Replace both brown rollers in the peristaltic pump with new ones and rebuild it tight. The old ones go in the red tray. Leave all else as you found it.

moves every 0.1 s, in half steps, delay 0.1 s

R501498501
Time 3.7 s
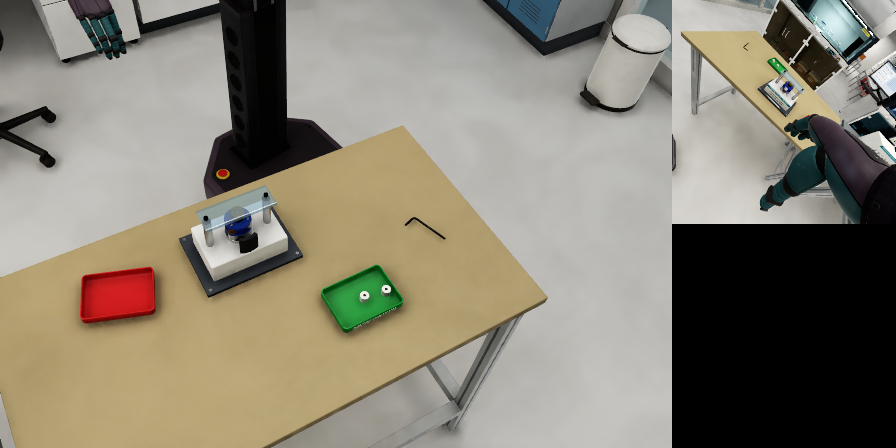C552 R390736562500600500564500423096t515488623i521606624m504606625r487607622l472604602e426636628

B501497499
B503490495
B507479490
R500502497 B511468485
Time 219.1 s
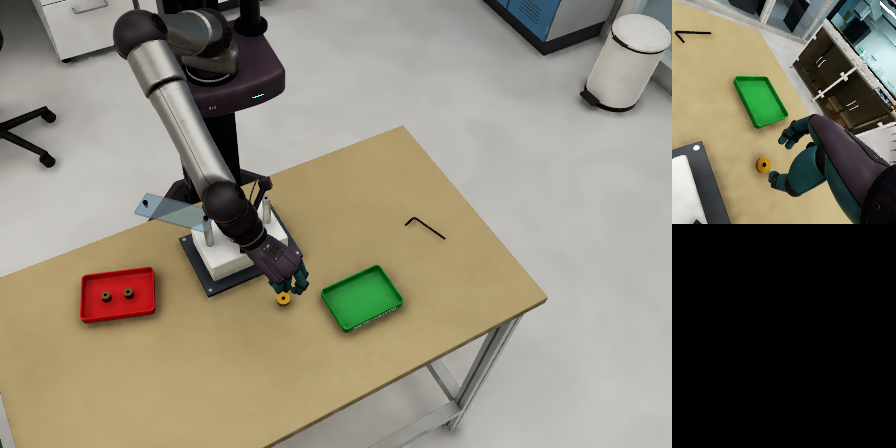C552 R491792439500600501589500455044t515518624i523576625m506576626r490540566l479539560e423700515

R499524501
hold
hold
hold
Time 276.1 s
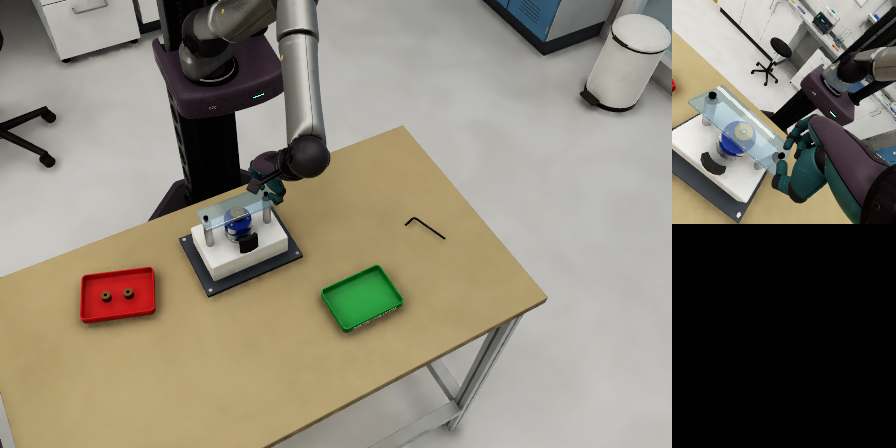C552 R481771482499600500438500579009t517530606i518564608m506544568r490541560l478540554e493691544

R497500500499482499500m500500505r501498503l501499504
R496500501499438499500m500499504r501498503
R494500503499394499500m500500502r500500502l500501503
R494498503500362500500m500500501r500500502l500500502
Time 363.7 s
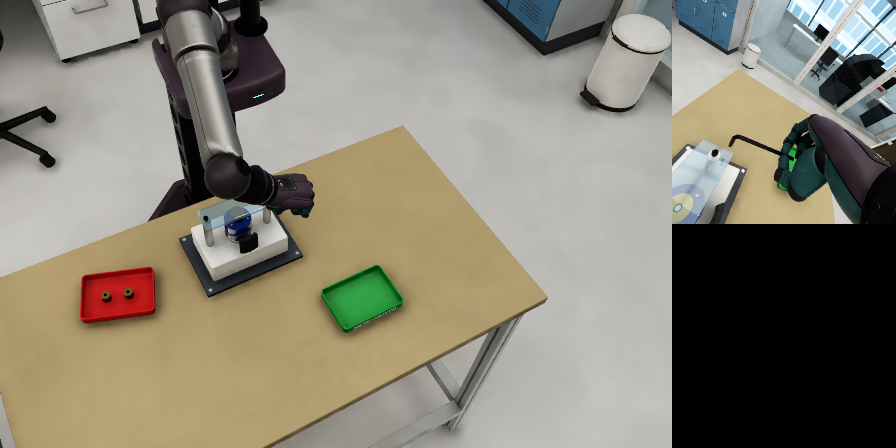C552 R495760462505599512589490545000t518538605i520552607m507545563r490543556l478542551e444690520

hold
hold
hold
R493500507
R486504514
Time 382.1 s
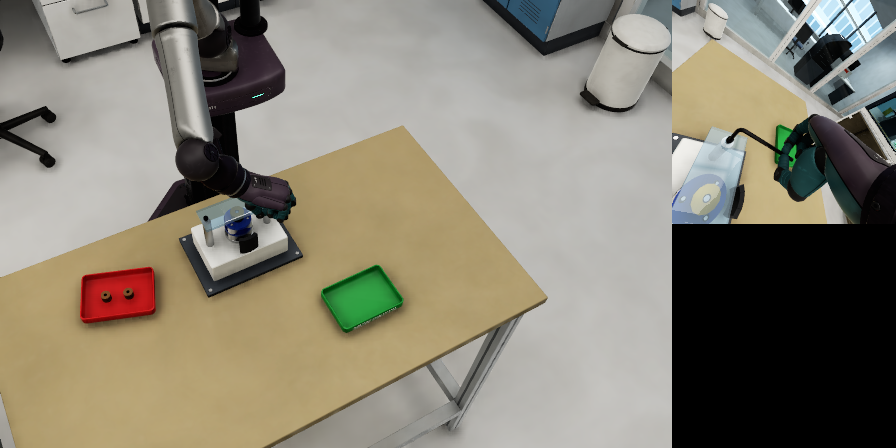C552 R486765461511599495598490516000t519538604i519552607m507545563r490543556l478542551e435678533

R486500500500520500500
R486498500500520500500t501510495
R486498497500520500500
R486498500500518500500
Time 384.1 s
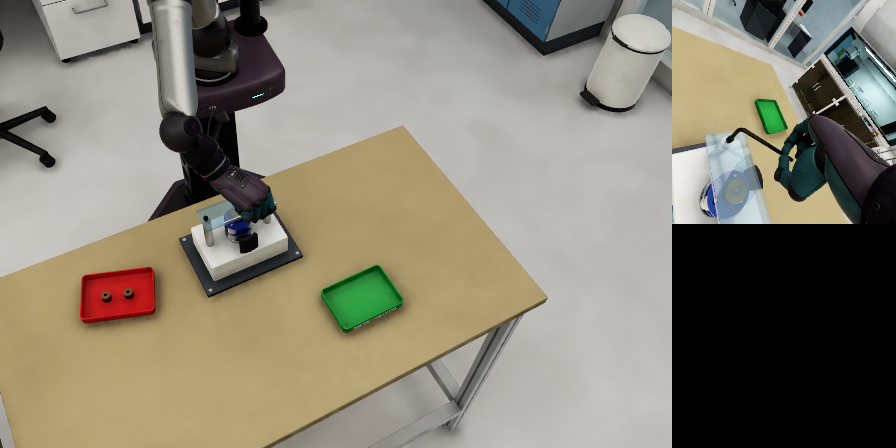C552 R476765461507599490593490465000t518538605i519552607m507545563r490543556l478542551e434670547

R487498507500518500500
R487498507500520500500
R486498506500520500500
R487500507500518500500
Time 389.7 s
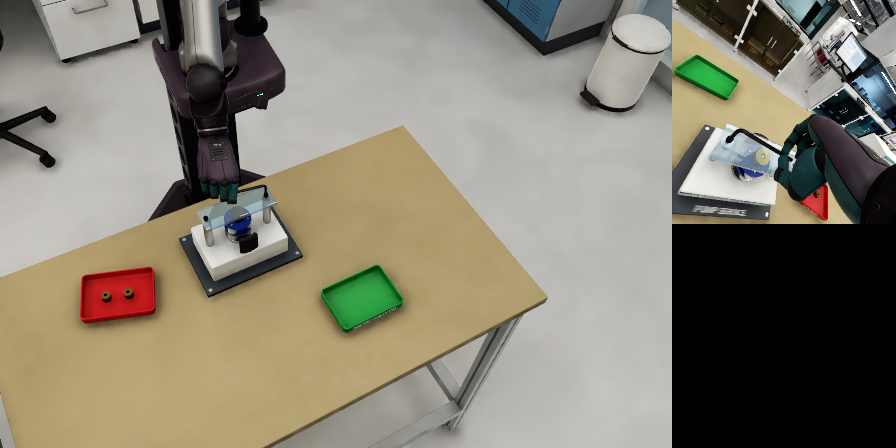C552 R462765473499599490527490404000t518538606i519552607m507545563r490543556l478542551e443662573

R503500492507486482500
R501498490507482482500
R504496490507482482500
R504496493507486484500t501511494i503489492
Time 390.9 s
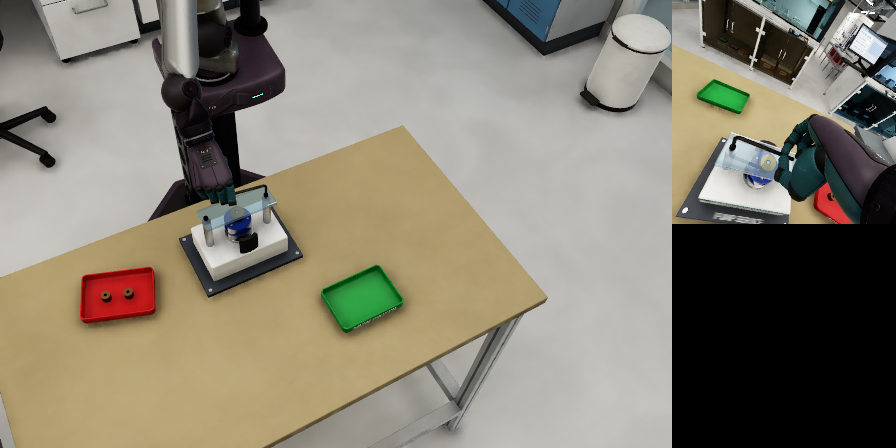C552 R463765472519598498530492405000t518538605i519552607m507545563r490543556l478542551e437663568

hold
hold
R499496501
R499492501
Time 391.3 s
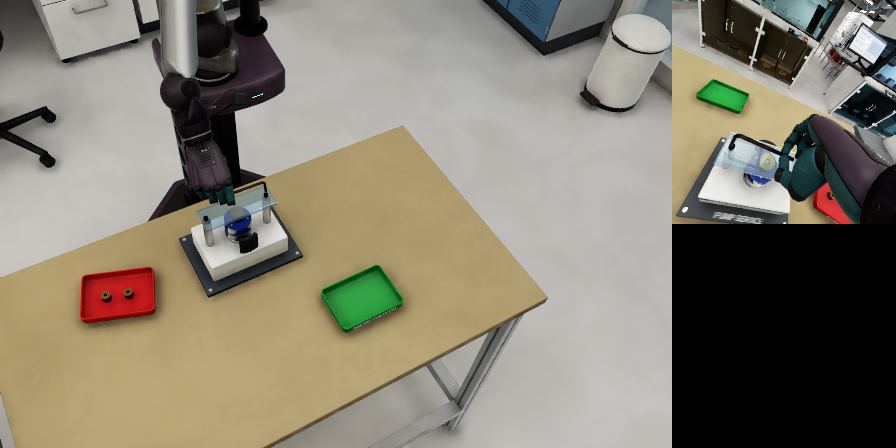C552 R463765472519598498530492405000t517538605i519552607m507545563r490543556l478542551e437663568

R499490501
R501490501
hold
hold
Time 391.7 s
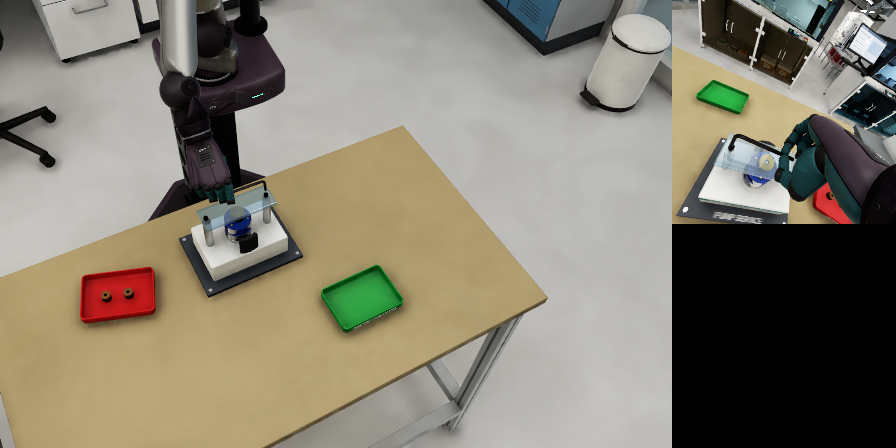C552 R463764472519598498530492405000t517538605i519552607m507545563r490543556l478542551e437663569

hold
R499498501
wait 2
R499492501
R499482501
R499468501
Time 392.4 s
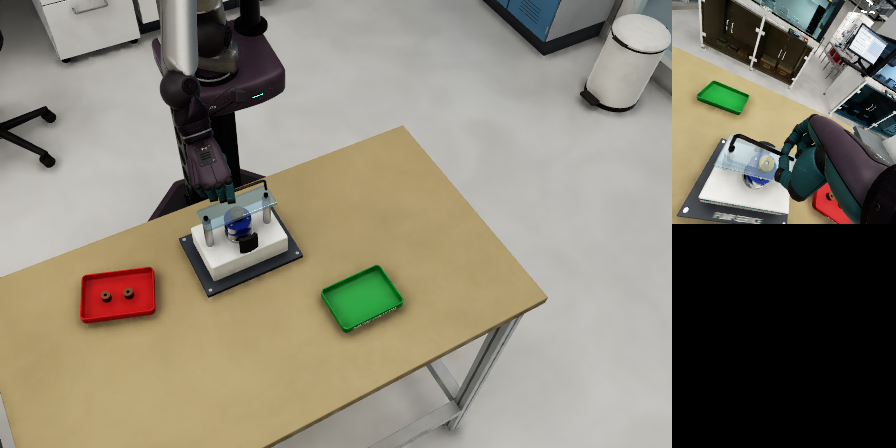C552 R463763472519598498530492405000t517538605i519552607m507545563r490543556l478542551e437663569

R499458501
R499456501
R497458503
R499470501
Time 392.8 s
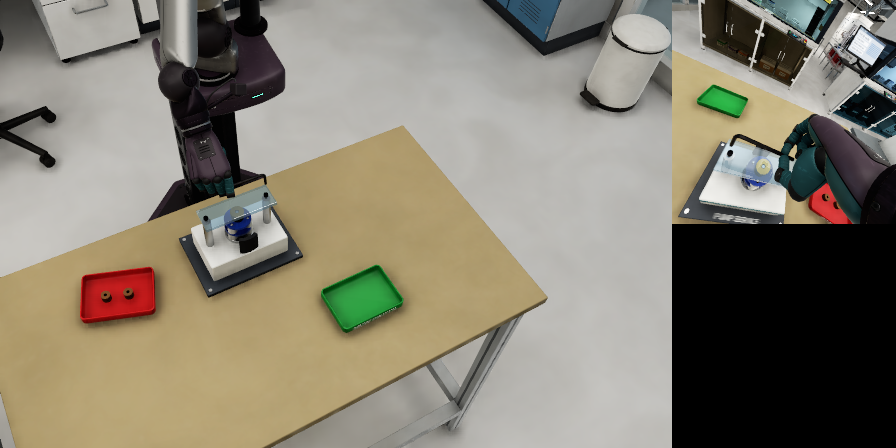C552 R463757472519598498530492405000t517538605i519552607m507545563r490543556l478542551e438662573

hold
hold
R499498501
hold
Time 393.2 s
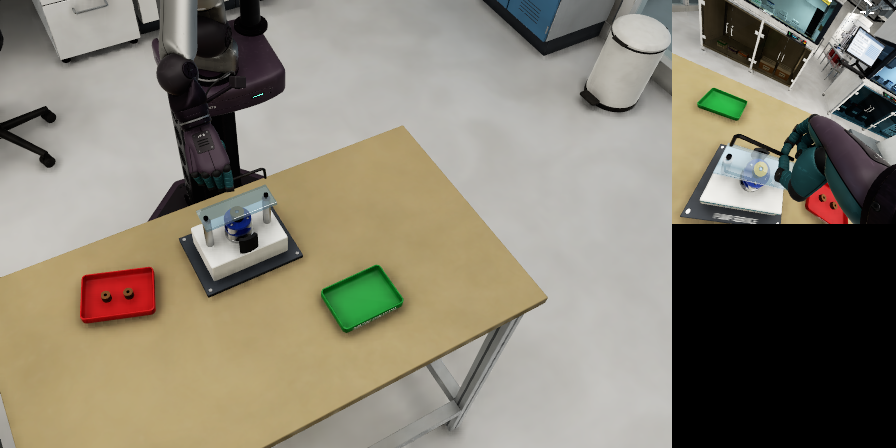C552 R463754472519598498530492405000t517538605i519552607m507545563r490543556l478542551e439662574

hold
R513496496500490500500
R530494487500478500500
R549494476499450501500
R562496469496426501500
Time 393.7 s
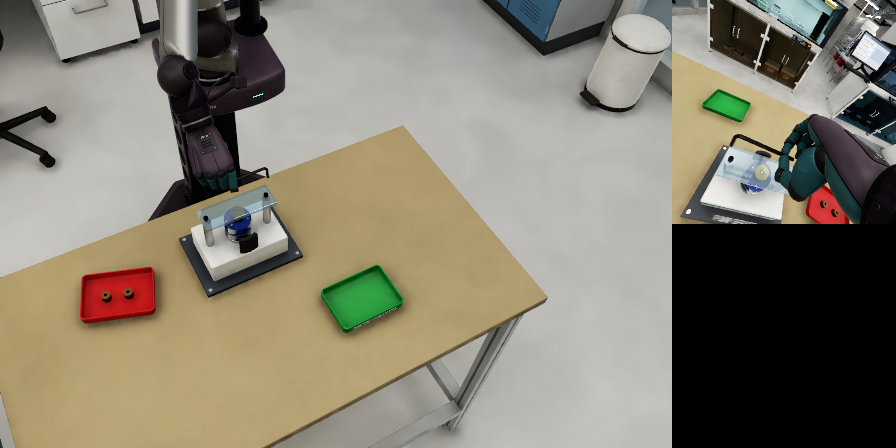C552 R467754471519598500541492409000t517538605i519552607m507545563r490543556l478542551e438662571

R566498464494408503500
R566498464493398501500
R564498467494394500500
R562498469493394499500
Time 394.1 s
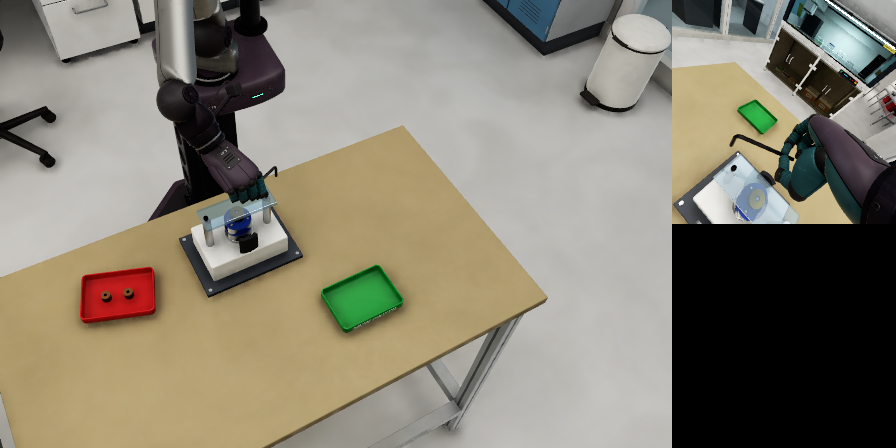C552 R478753465515599507582491443000t517538605i519552607m507545563r490543556l478542551e434667553

R561500470494394497500
R559502472494398497500
R548516477496410499500
R534530483497426497500
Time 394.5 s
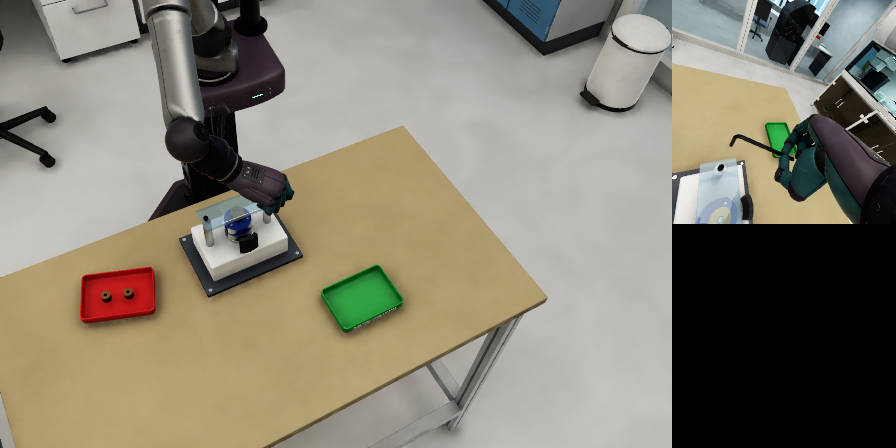C552 R487754460511599511599490497000t517538605i519552607m507545563r490543556l478542551e433679533

R518542493497446497500
R508544497499462499500
R501534501499478499500
hold
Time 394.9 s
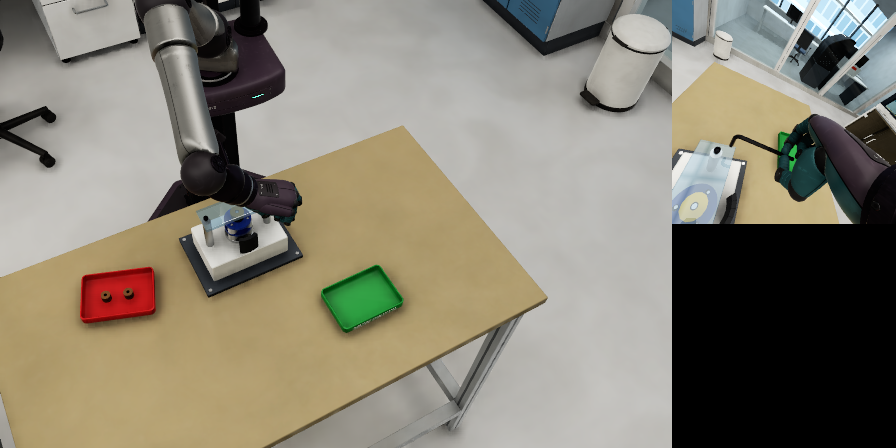C552 R490761459509599513597489523000t517538605i519552607m507545563r490543556l478542551e434687523

hold
hold
hold
R496502510
R492504517500500503500
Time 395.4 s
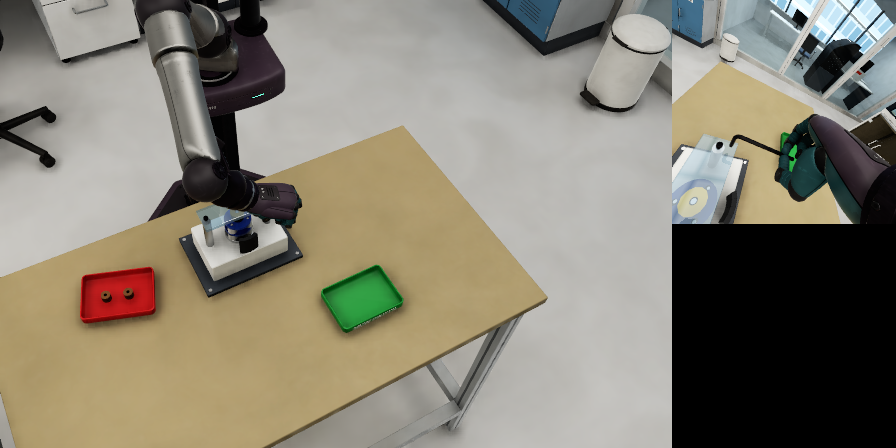C552 R490762459509599512596489524000t517538605i519552607m507545563r490543556l478542551e434688522

R490508521
R490510521
R494512517
R500512511
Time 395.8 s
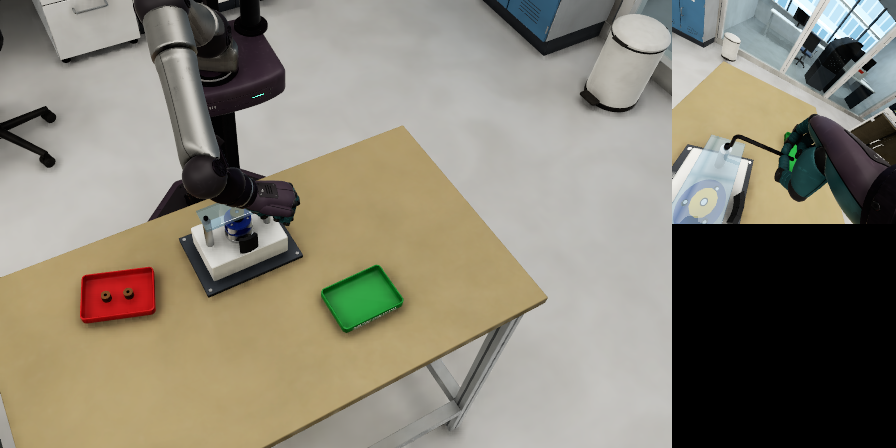C552 R488763462507599512596490524000t517538605i519552607m507545563r490543556l478542551e433686524

R501508507492500497500
R501504504482500493500
R499500504476500490500
R499498504475500489500
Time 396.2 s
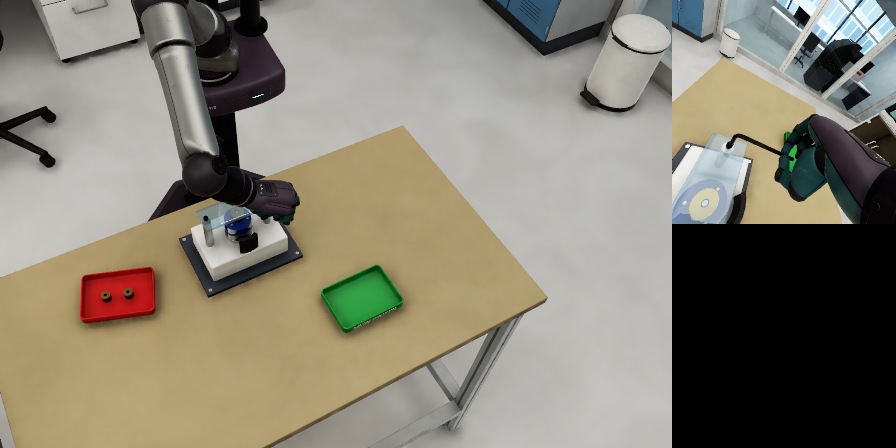C552 R489765462510599505596489525000t517538605i519552607m507545563r490543556l478542551e432684527

R500498503482500493500
R499498501
R499498501496500499500
R499498501
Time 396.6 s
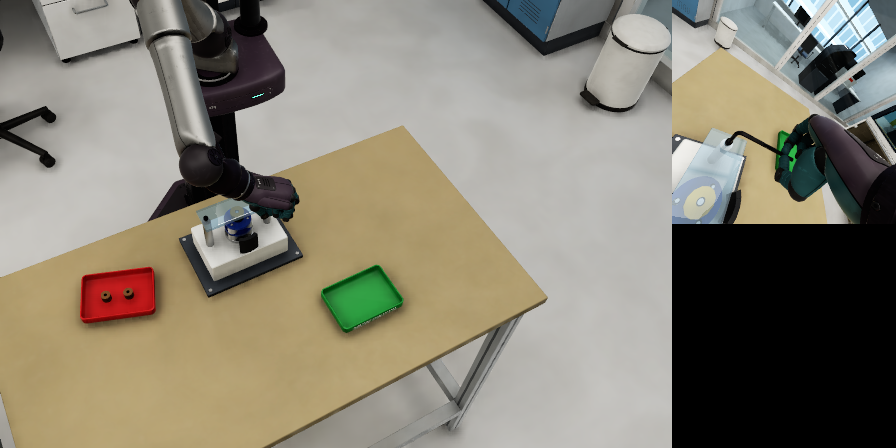C552 R489765462513599497596488526000t517538605i519552607m507545563r490543556l478542551e430682529

hold
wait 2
R497500500499506499500
R493500499499512499500
R487498499500516500500
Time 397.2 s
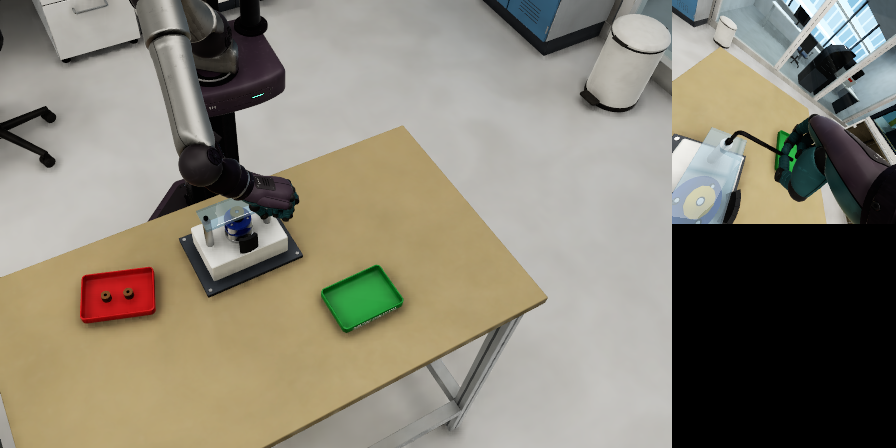C552 R489765462514599497596488525000t517538605i519552607m507545563r490543556l478542551e429681530

R484498501500518500500
R486498500500518500500
R487498499500518500500
R487498499500518500500
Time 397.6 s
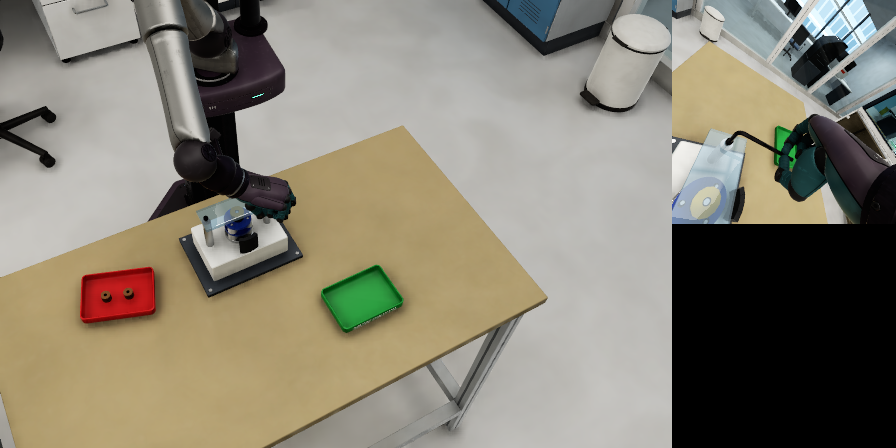C552 R487765462513599496598487515000t517538605i519552607m507545563r490543556l478542551e429680532

R486500500500518500500
R486498500500520500500
R486500497500520500500
R486498500500520500500
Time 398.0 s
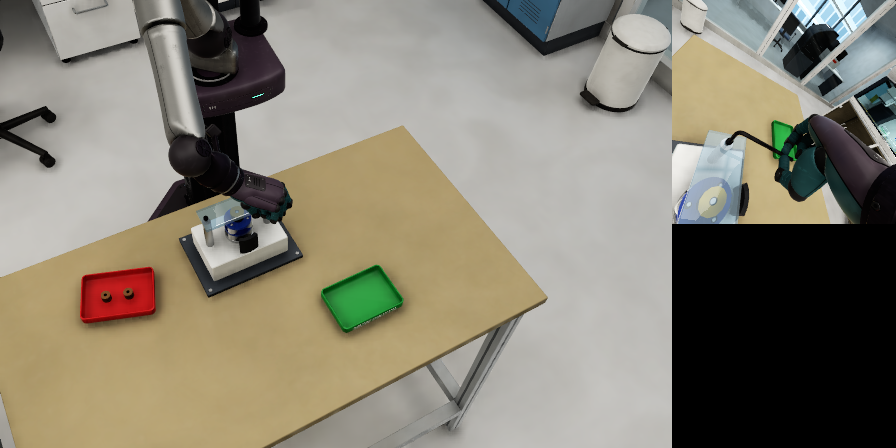C552 R485765461513599495599487505000t517538605i519552607m507545563r490543556l478542551e428678535

R486498503497518500500
R487498501497518500500
R486498500500518500500
R486500500500518500500
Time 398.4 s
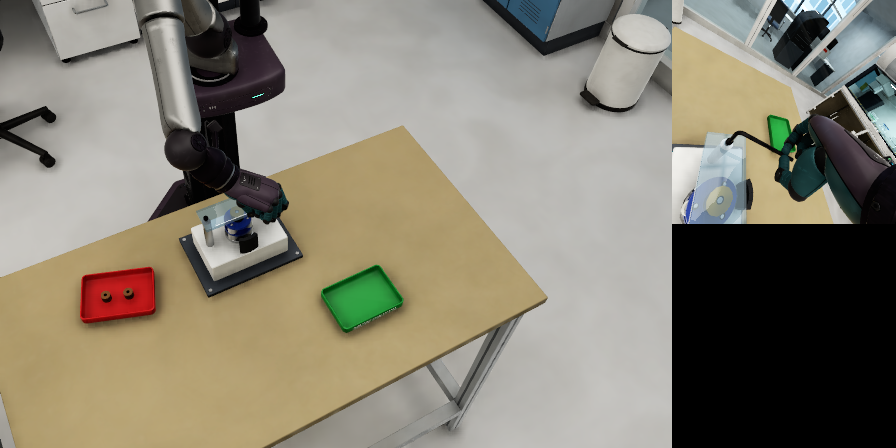C552 R482765461512599492599487493000t517538605i519552607m507545563r490543556l478542551e428676538

R486500503500518500500
R486500503500518500500
R487498501500518500500
R487498501500520500500
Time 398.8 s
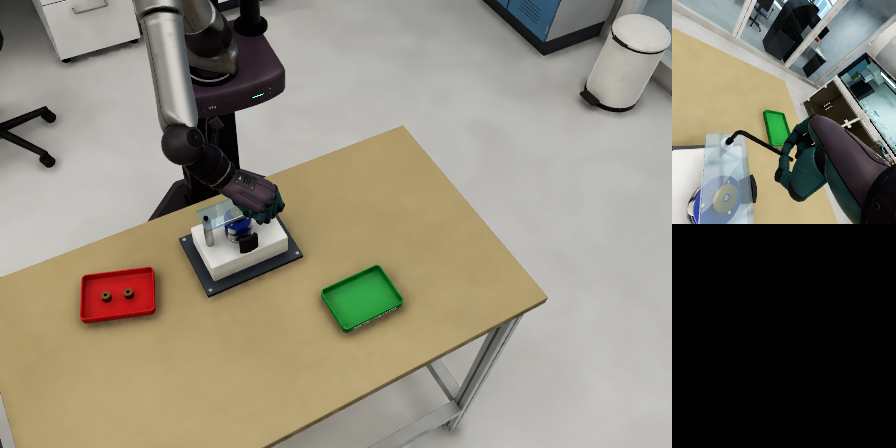C552 R480765461511599492598488484000t517538605i519552607m507545563r490543556l478542551e428674541

R487498504500520500500
R487498504500518500500
R486498503500518500500
R486498503500518500500
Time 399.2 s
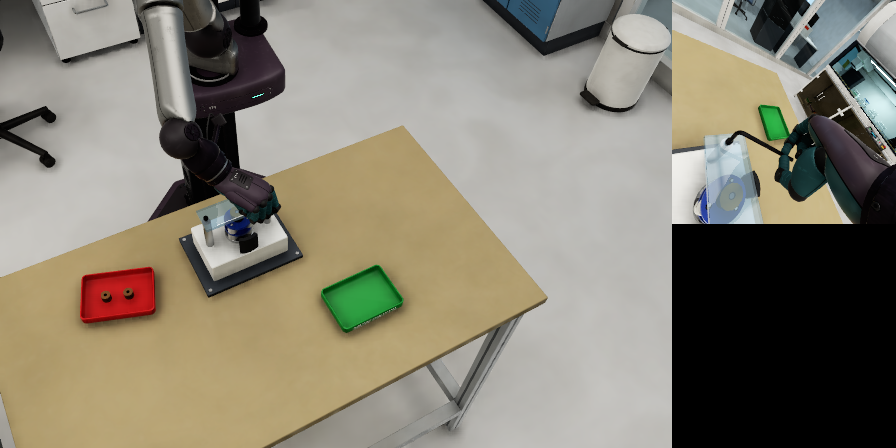C552 R478765461510599491596488474000t517538605i519552607m507545563r490543556l478542551e428672544

R486500506499518501500
R487498504499518501500
R486498503500520500500
R487498504500520500500
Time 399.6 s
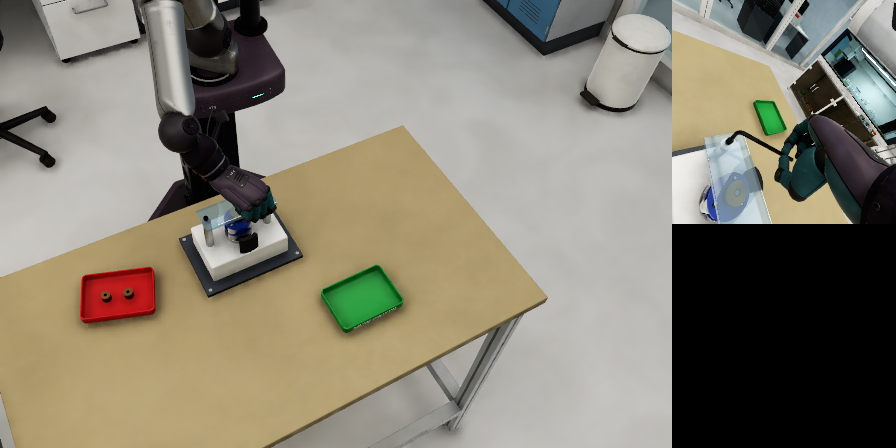C552 R476765461509599490593488464000t517538605i519552607m507545563r490543556l478542551e429671547

R487498507500520500500
R486498506499518499500
R484498504499518499500
R486498506500518500500
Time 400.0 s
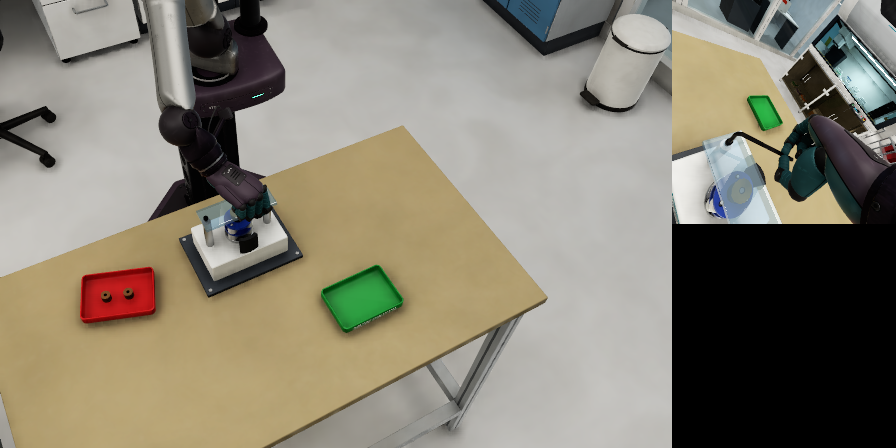C552 R474765462508599489588487454000t517538605i519552607m507545563r490543556l478542551e429669550

R487498507500518500500
R487498507500518500500
R486498506500518500500
R486498509500520500500
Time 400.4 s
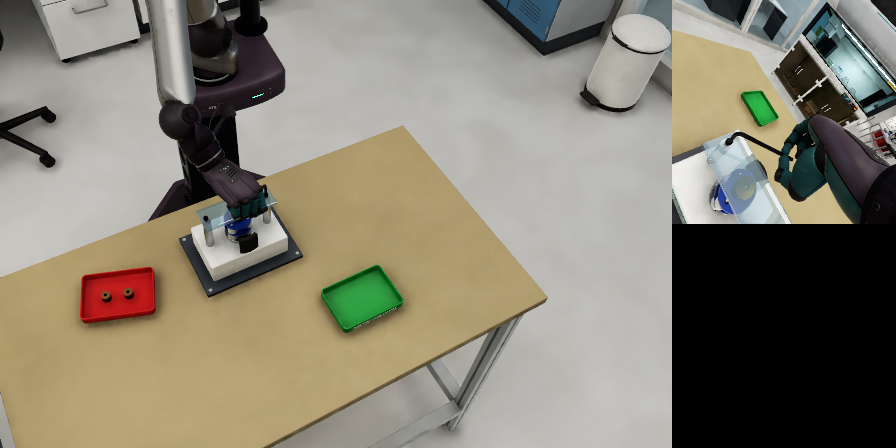C552 R472765462507599488583487446000t518538605i519552607m507545563r490543556l478542551e430668553

R487498510500520500500
R489498509500518500500
R487498507500518500500
R487500507500518500500
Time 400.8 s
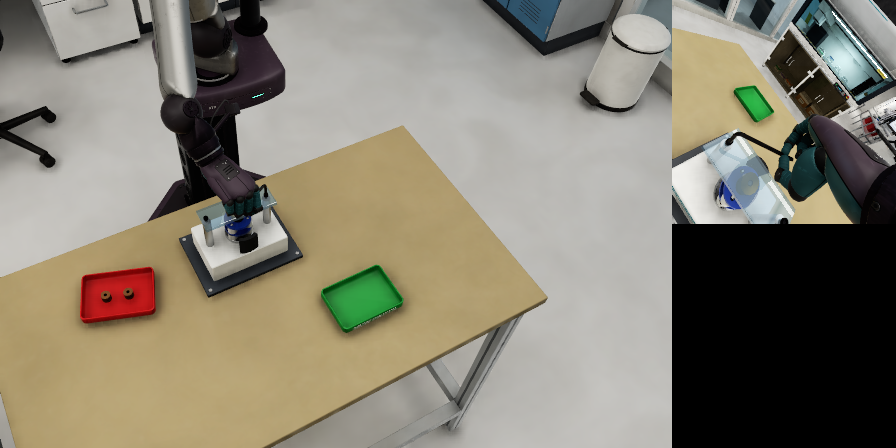C552 R471765463506599487577487437000t517538605i519552607m507545563r490543556l478542551e432666556

R487498510500518500500
R487498510500518500500
R486498509500518500500
R487498510500520500500
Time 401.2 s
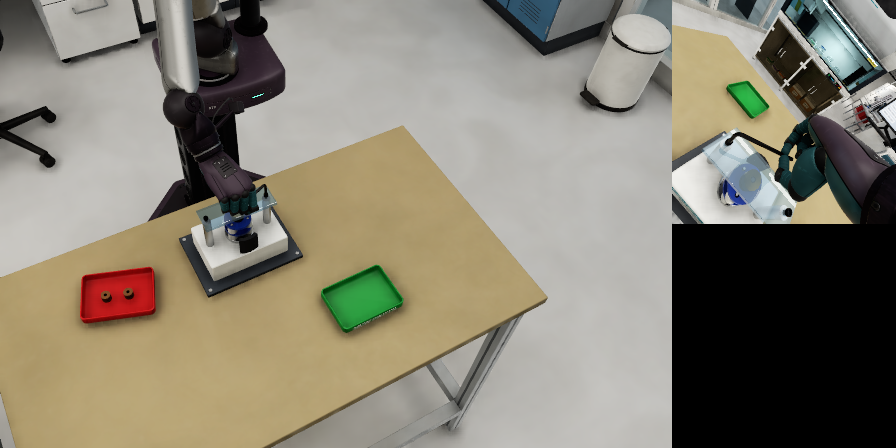C552 R469765465504599487569487429000t517538605i519552607m507545563r490543556l478542551e433665559

R489498511499520501500
R489498511499520501500
R489498511500518500500
R490500510500514500500
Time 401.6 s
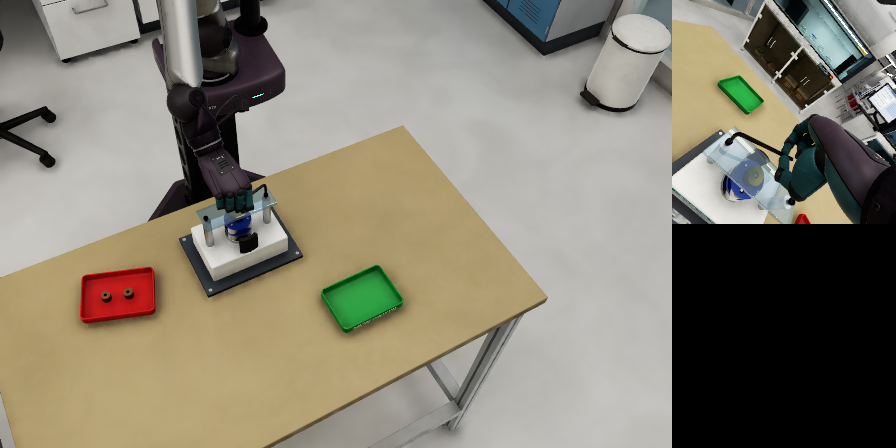C552 R467765466502599486562487423000t517538605i519552607m507545563r490543556l478542551e435664563

R493502507
R499502501500498500500
R504500496500488500500
R508500491500480500500
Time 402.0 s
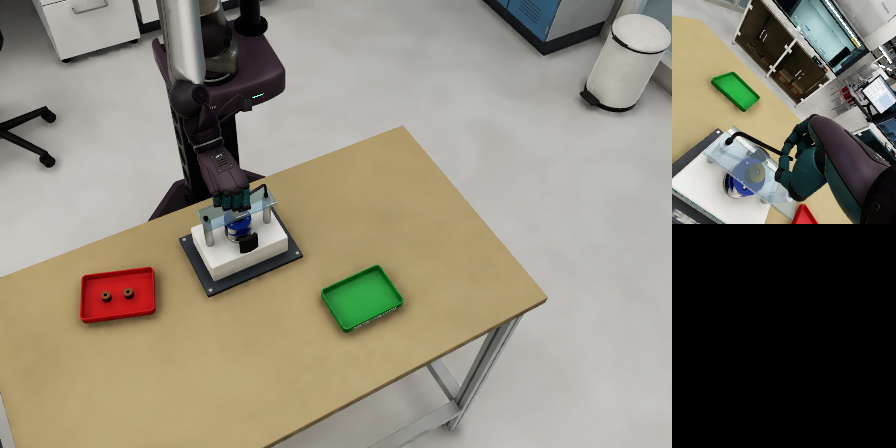C552 R467765466502599486559488420000t517538605i519552607m507545563r490543556l478542551e435664563

R508500491500478500500
hold
R500498500500496500500
R496498507499508499500
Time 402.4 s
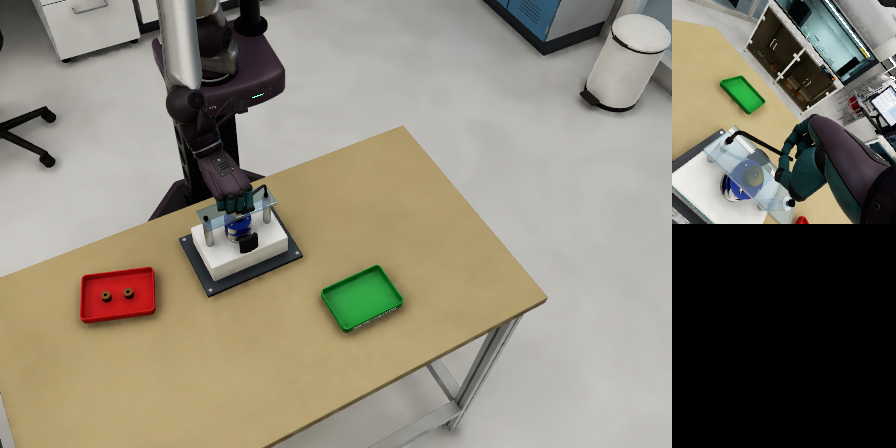C552 R468765465503599486567488427000t517538605i519552607m507545563r490543556l478542551e433665560

R490498513499520499500
R485498518500532500500t503511494i502490493
R480498523500542500500
R479498527500546500500
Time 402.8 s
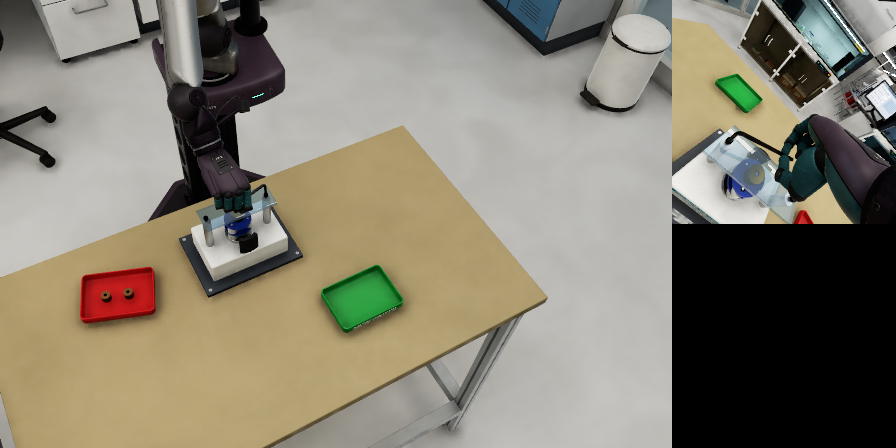C552 R466765467502599486558488419000t518538605i520552607m507545563r490543556l478542551e436664564

R480500531500548500500
R482500530500544500500
R486500526500538500500
R489498523500532500500
